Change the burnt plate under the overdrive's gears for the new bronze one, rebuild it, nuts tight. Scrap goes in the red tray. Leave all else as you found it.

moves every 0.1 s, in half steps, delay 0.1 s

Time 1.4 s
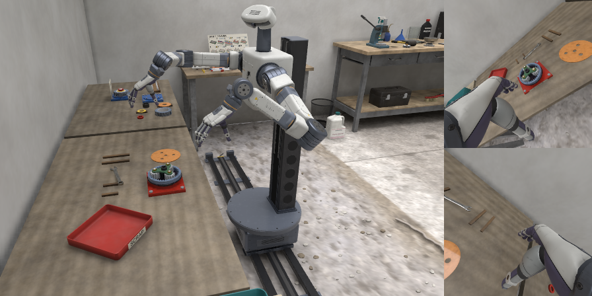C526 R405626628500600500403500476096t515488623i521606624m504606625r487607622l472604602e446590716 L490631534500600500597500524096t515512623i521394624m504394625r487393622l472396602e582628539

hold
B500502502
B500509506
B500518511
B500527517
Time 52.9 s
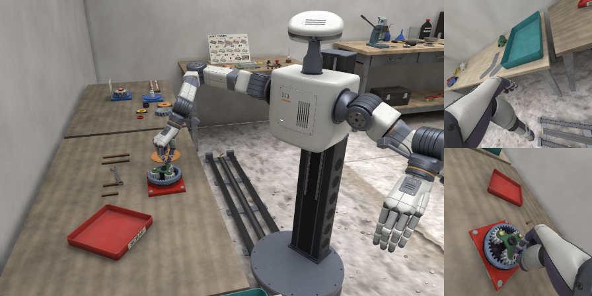C526 R443657542500600501433500426000t515541623i517553624m507544563r490542556l478542551e470593641 L597631405500600500572500569096t515512623i521394624m504394625r487393622l472396602e674628456

R500506502500476500500
Rm500501499r499501500
hold
hold
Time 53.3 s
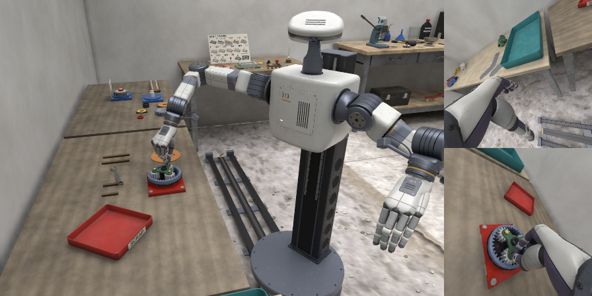C526 R443656542499600500451500413000t516541623i517553624m507545563r490542556l478542551e471594643 L597631404500600500572500569096t515512623i521394624m504394625r487393622l472396602e674628456

R502504502i500495499m500500501
R502500502500504498500t500501500i500499500m500500502r500499502l500500501
R500498502500524498500t500494501i499506501m500499507r500499504l501498505
R500498502500548500500t500490502i499509501r500498508l501498507
R500496500502574500500i498510501
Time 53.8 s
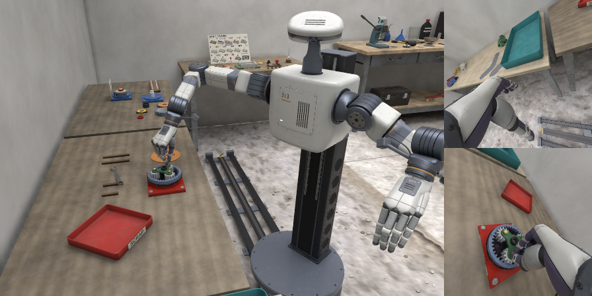C526 R443656542500600500442500418000t516538623i516556624m507544567r490541559l478540554e471594643 L597631405500600500572500569096t515512623i521394624m504394625r487393622l472396602e674628456

R502496498502590500500i499505501m500500502r500499505l500499504e467498454 Le500500498
R500496498500604500500m500500502l500500502
R500500498500614500500t500499500m500500502
R500498498500624502500m500500502r500500501e440476378
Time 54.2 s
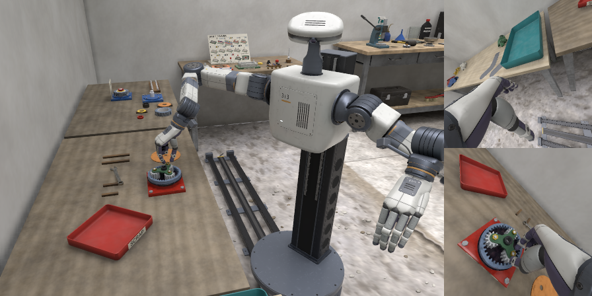C526 R443656542501600500406501467007t515532625i515563626m507544571r490540565l478539560e466593635 L597631405500600500572500569096t515512623i521394624m504394625r487393622l472396602e674628455

R500500498502630500500m500500502
R500498498502630500500m499500502e458482369
R502500498502628498500e472476382
R502500500504628499500m500500502e484452392
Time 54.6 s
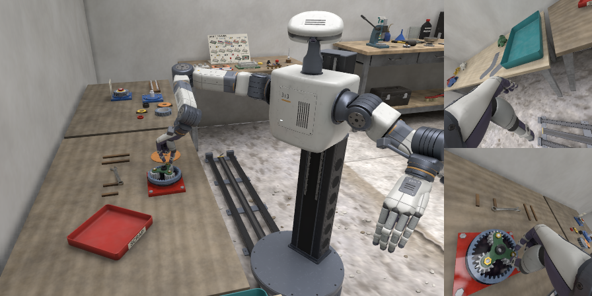C526 R443655542500600499414501551007t515531624i515563626m506544573r490540566l478539560e455590612 L597631404500600500572500569096t515512623i521394624m504394625r487393622l472396602e674628456

R500498500504628499500e494448408
R500494498502630500500
R502498498500630500500e499488449
R500500500500630500500e499496469
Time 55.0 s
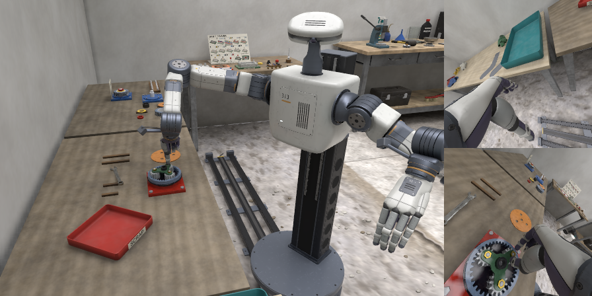C526 R444655542500600500485500599007t515531624i515563626m507544575r490540566l478539560e453582594 L597631404500600500572500569096t515512623i521394624m504394625r487393622l472396602e674628455

R498500500500628500500
R500500500500628498500
R500500500500628500500e500514535
R498500502500626500500
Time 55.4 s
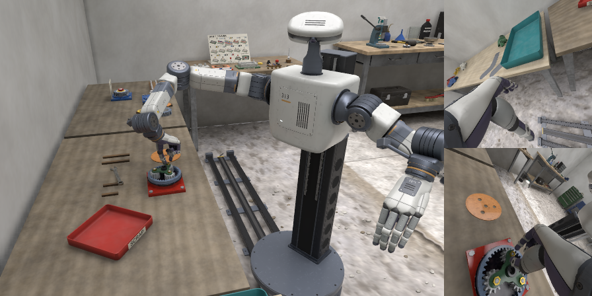C526 R444655541500600501567500575007t515531624i515563626m507544575r490540566l478539560e453584592 L597631404500600500572500569096t515512623i521394624m504394625r487393622l472396602e674628455

R498498502500628500500
R500498502498628500500
R500500502498628502500
R500500502500626502500
